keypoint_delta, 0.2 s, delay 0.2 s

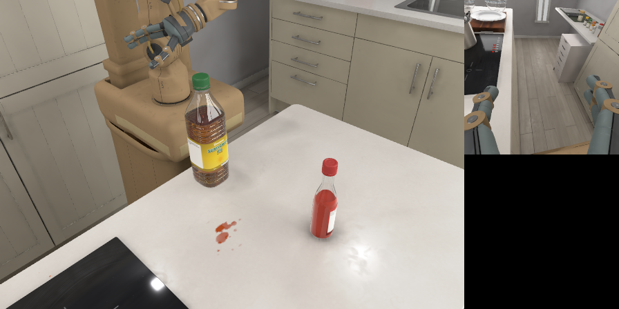R -212 309 793, -80 33 -50, -57 -15 81, 100, tips 0 -58 123, 10 57 124, -10 57 124. Camera 1516, -3 60 80, 100 5 0

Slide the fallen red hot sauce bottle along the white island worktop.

R551482453551509486520519442t500503499i500498500m500498500
